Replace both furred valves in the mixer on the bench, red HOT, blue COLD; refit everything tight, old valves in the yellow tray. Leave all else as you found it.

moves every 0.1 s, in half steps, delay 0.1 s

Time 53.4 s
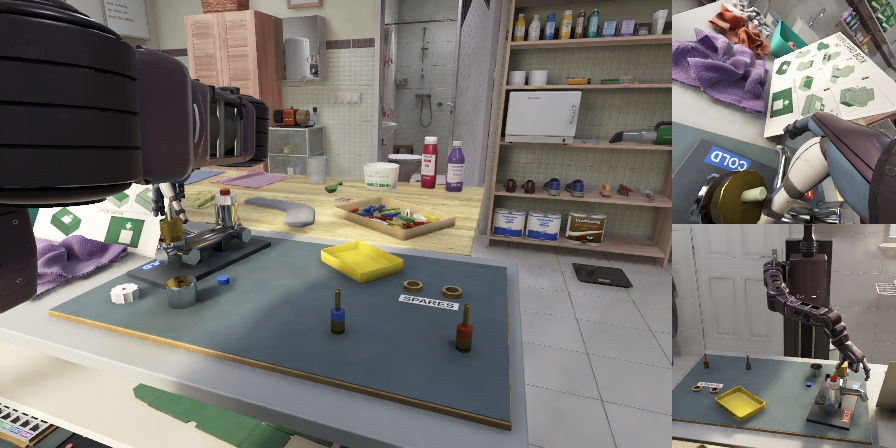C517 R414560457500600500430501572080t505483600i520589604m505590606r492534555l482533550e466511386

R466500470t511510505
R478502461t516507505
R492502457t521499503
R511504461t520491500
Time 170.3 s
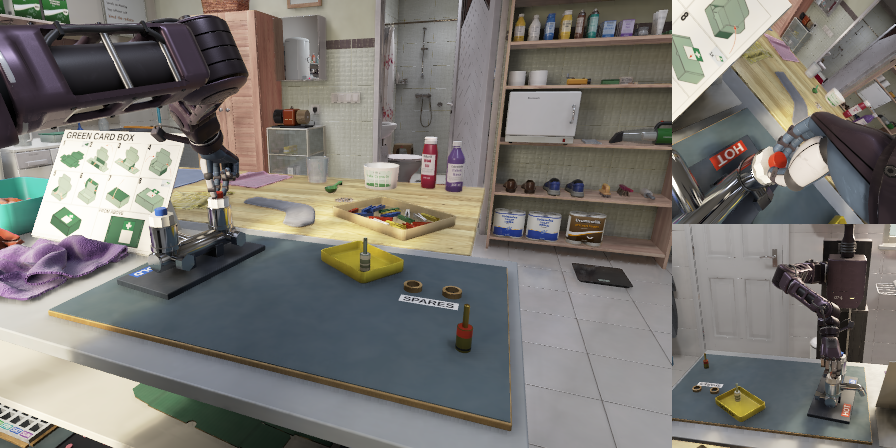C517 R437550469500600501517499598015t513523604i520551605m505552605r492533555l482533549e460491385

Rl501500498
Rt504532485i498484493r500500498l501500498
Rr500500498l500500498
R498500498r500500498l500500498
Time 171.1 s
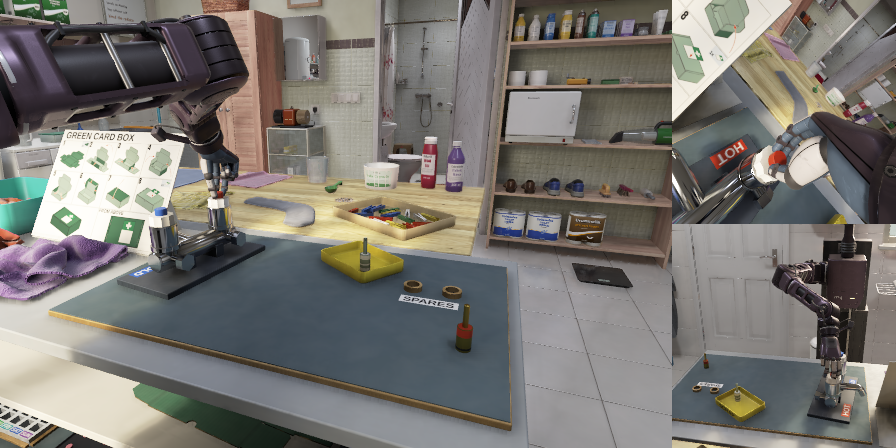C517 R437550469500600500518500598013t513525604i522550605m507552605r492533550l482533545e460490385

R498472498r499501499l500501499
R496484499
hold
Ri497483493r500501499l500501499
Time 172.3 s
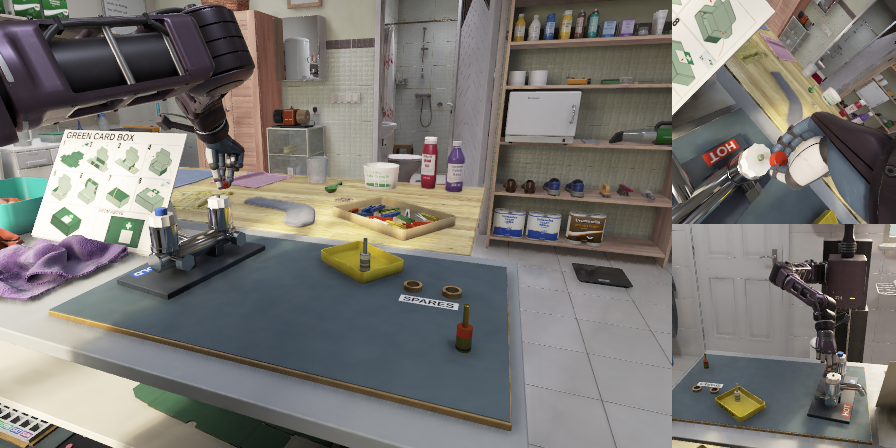C517 R444546467500600501521500598013t512525604i520550605m506552605r492536547l482535543e466489381

R573574476500518498500i498490496m499490495e527532483
R561590478500520498500t503520493e518538488
R550598482500520500500
R534600487502520500500
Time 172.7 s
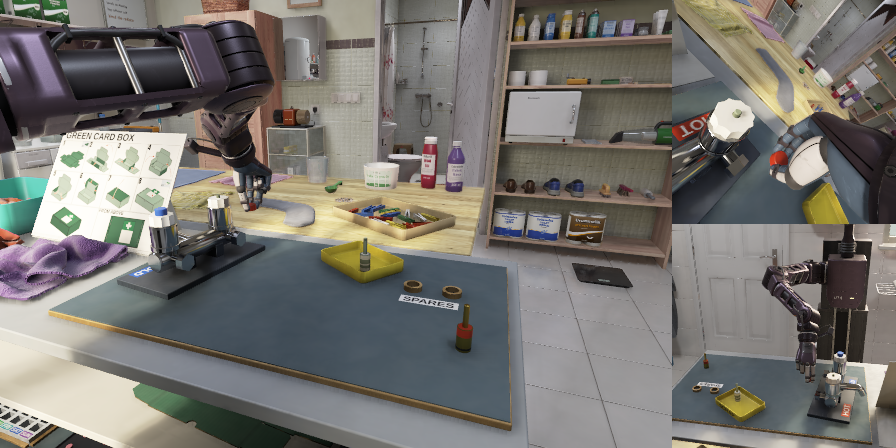C517 R458560463500600500533500595013t512525604i520550605m504552605r492536547l482535543e470496379

R523596492502516500500
R511578494502512498500t502520493
R503562495t501515495i498493497m500493497
R498542498t500505499i499498499m500498499
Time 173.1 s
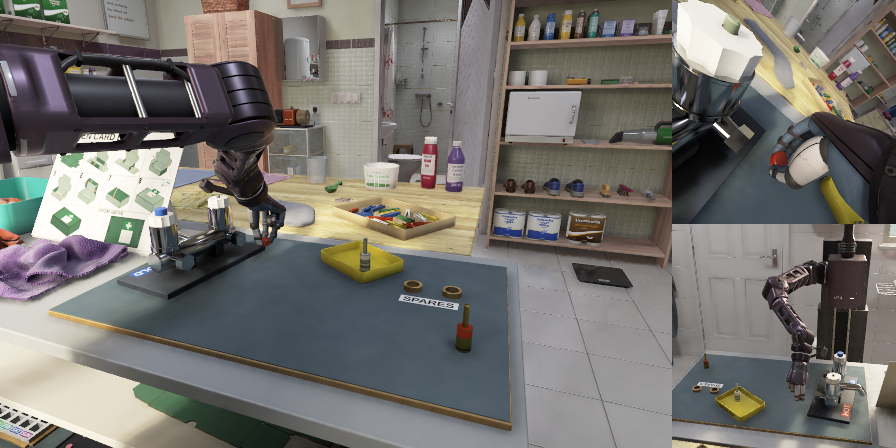C517 R463578461500600501542499591013t512525604i520550605m504551605r492536547l482535543e469506380

R498530498500500500500t500499500i500501500m500501500
Rt500497500i500503500m500503500
Rt500496500i500505500m500505500
Rt501493500i500510500m500508500r500500503l500499503
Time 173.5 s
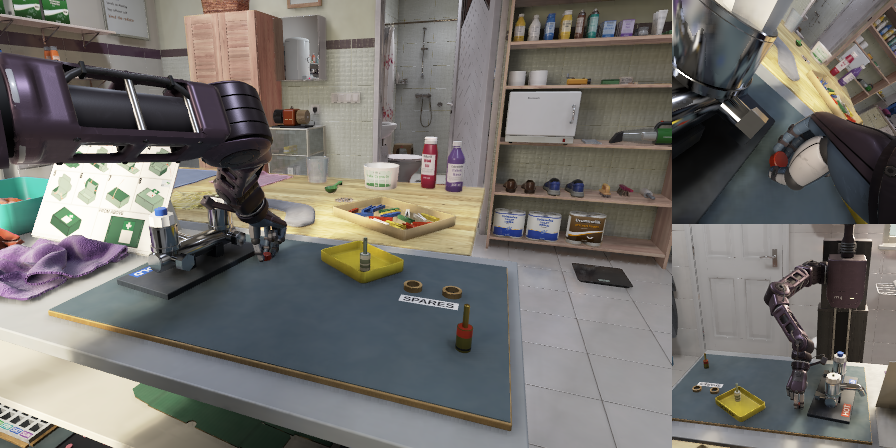C517 R463583461500600501542499591017t512523604i520552605m504553605r492536547l482535543e468509380

R498500500t501492500m501507500r500499503
Rt501492500i500505500m501503500r500498506l501498505
Ri500501500r500499503l500500503
R498490498t500483500i500511500m500511500l500500502e499488504
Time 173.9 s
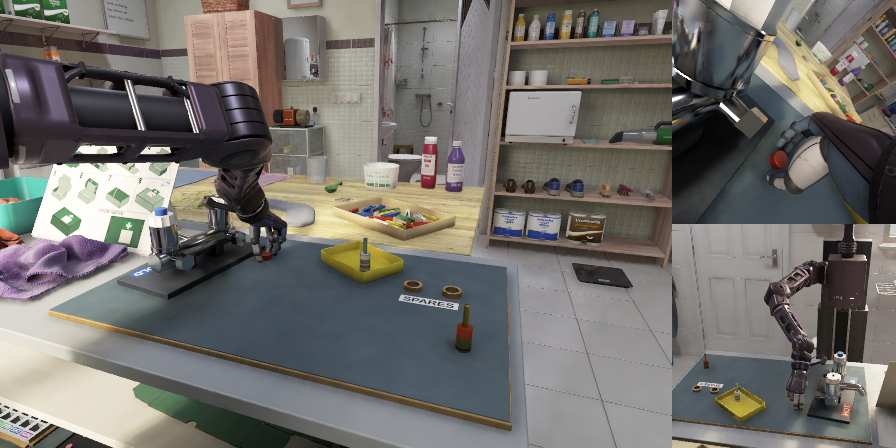C517 R463583461500600501542499591032t513516604i520561605m505561605r492534552l482534547e468509380

R498472498t500482499r500500502l500500501
R492444501500498500500t500489500l500500501
R484416503500492500500t500501500l500500501
R473398507500484500500t500506501r500500502l500500501
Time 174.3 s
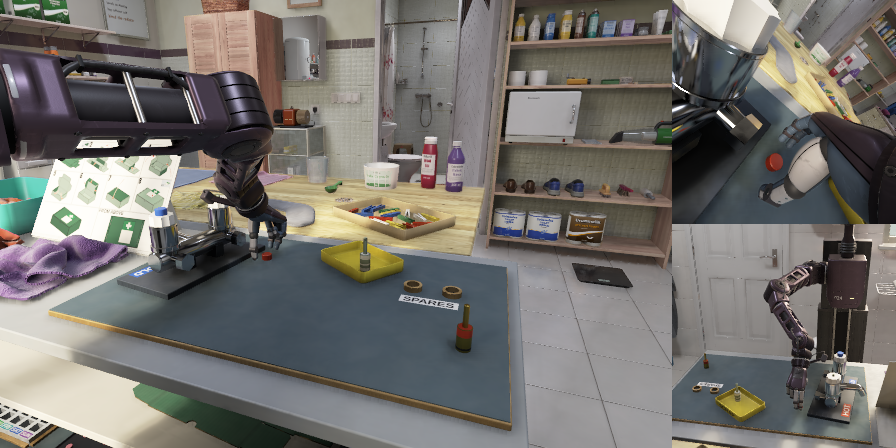C517 R462579461500600501542499591058t513500604i520571605m505571605r492534554l482534548e468505380

R457390510500480500500
R440394517498478500500l501499501e487438505
R429400522498478500500
R421418523498478500500
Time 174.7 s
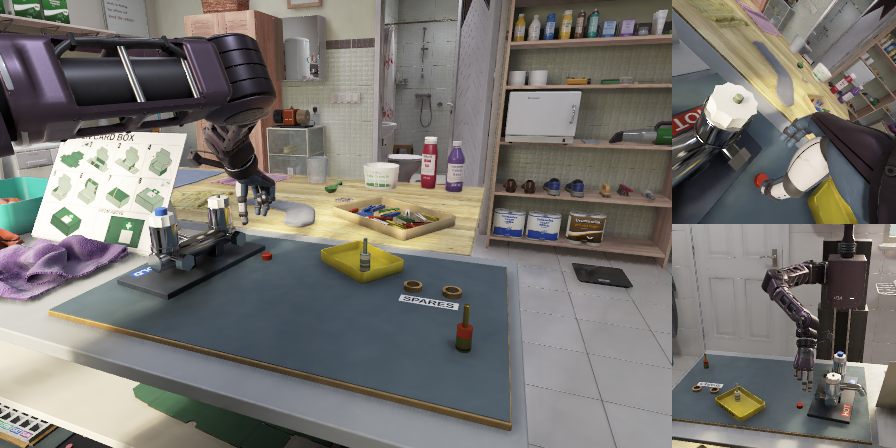C517 R455559463500600501531499595054t513506605i520572605m505572605r492534555l482533549e469495379

R419438523500480500500
R430466519500486500500
R448488516
R469502508500498500500
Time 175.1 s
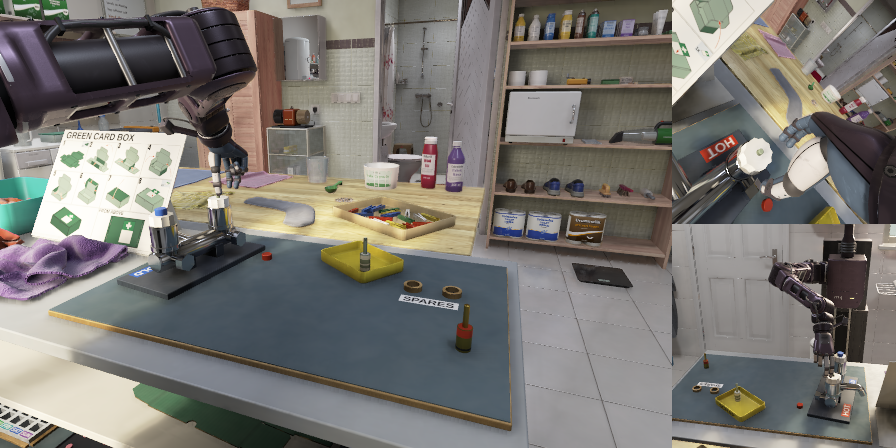C517 R441546468500600500518500598053t513506605i520572605m505572605r492534555l482533550e463489383

R484506503
hold
hold
hold
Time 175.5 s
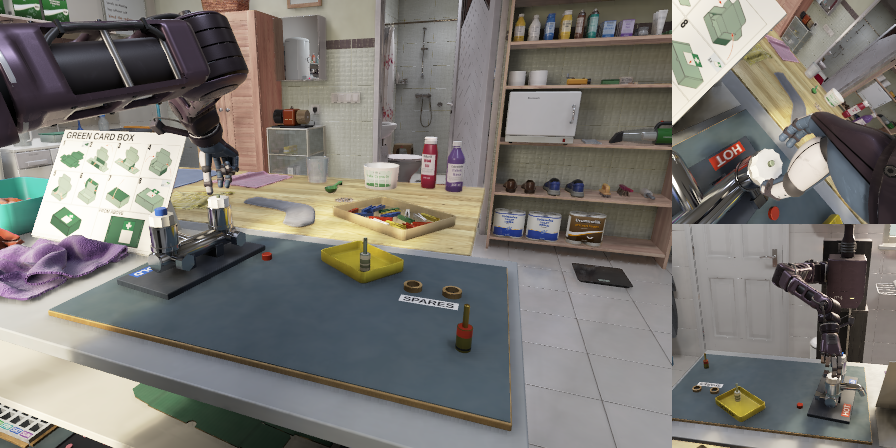C517 R437547469500600500518500598053t513506605i520572605m505572605r492534555l482533550e460489385

R498512498
R500526498t500505500i499494500m500495500
R500538498
R498536498i500494500m500495500e495514507
R498524498t500504500i500495500m500495500
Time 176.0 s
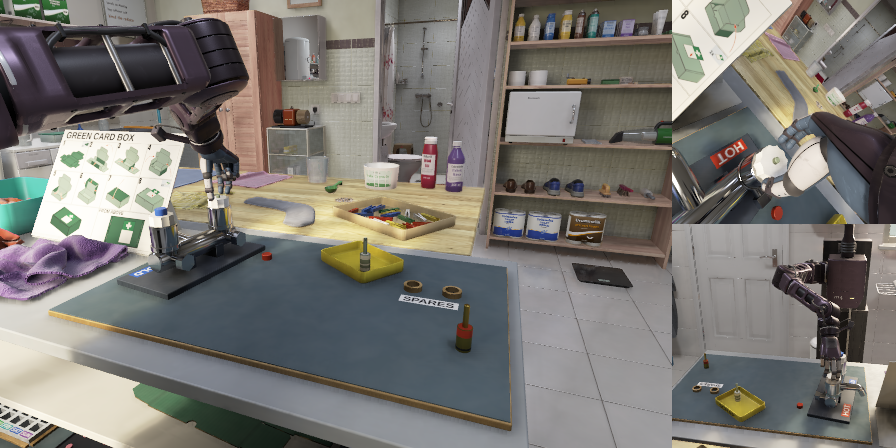C517 R437551469500600500518500598046t513509605i520568605m505568605r492534555l482533550e460492385

Rt499504500i500495500m500495500
R498500498t499504500i500498500m500495500
Rt500504500i500498500m500498500
Rt501515497i499492499m500493498r500500498l500500499
Rt502525493i499487497m500488496l500500498
Rt502520495i499490498m500490497r500500497
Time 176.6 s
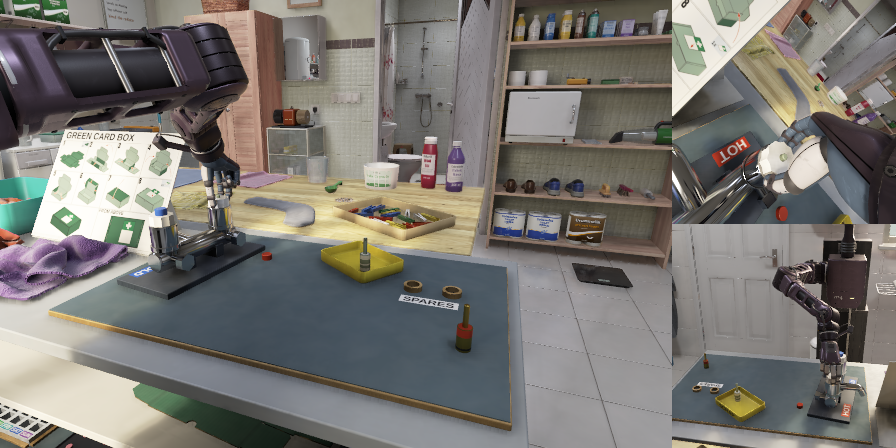C517 R437554469500600500518500598037t513514604i520564605m505564605r492534555l482533549e460492386

R498494498t501521495i499488498m500488497l501500498
R498488498r500500498l501500498
R498480498m500489497r500500498
R498474498t502524494i498487497m500488496r500500498l500500498
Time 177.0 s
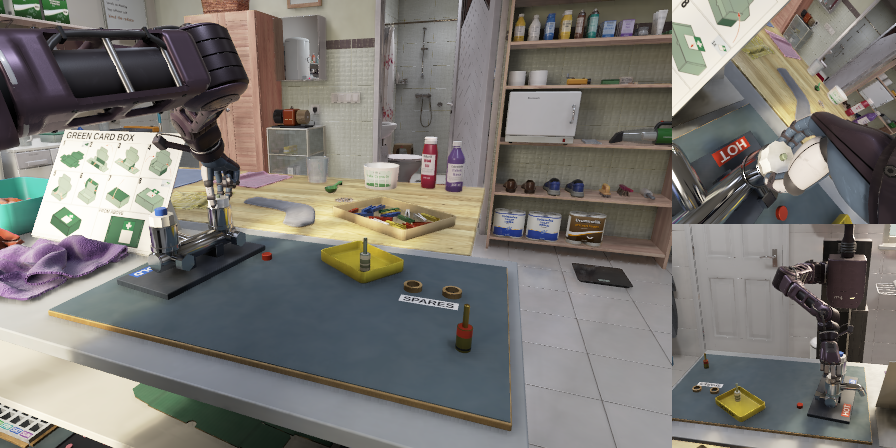C517 R438554469500600500518500598036t513514604i521563605m505563605r492534552l483533547e460492386

R496468499t502527493i498485497m500486496r500500498l500500498
R496466499t503530491i498484496m500485495r500500498
R498460498r500500498l500501498
R498460498
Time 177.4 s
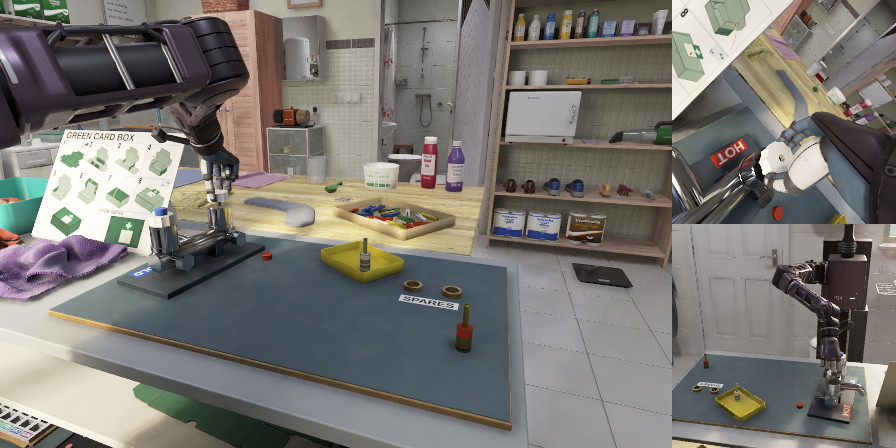C517 R437550469500600500518500598036t513514604i521562605m505563605r492534549l482533545e460490385

R496468499r499501499
R495486497
R498502498
Rt502522495i497488498m500489497r500501499l500501499
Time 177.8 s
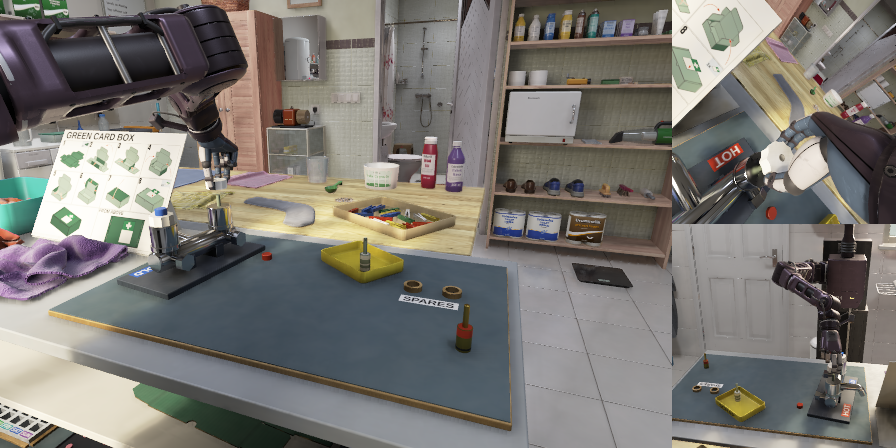C517 R437544469500600500518500598035t513514604i521562605m505563605r491534548l482534543e460488385

Ri497489498m500490497
Rr500501499
Rr500501499
R500496492t501520496i499489498m500490497
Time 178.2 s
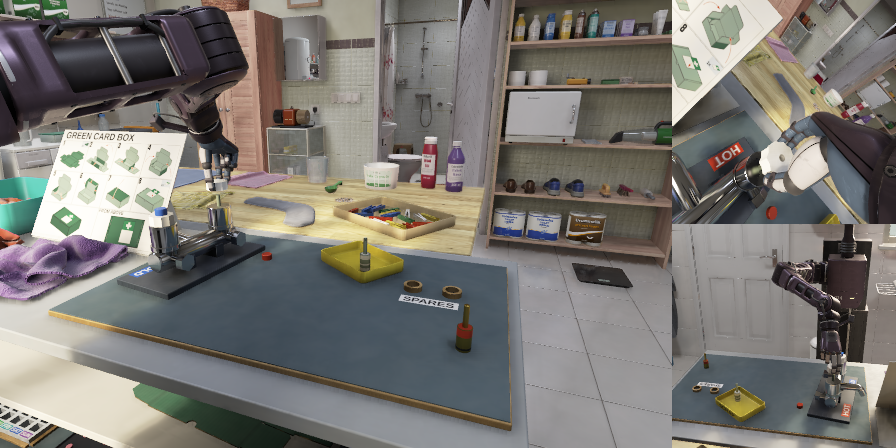C517 R437545469500600500518500598036t514514605i520563606m505563605r492535547l482535543e460488385

R508488480t501519496i499490498m500491497
R521492459t501518496
R533512437i499491498m500492497e554488451
R540540423t501517497e561502446
